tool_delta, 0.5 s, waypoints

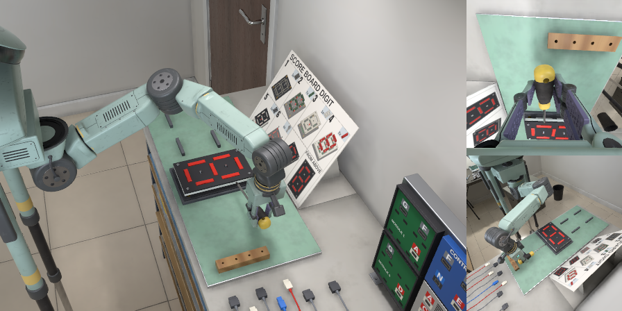R 74 1016 890, -6 98 17, -93 1 -38, 33. Base. Camera 1115, 0 67 74, 100 0 0

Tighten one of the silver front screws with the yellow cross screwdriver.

R421526428502561467491 B500500500
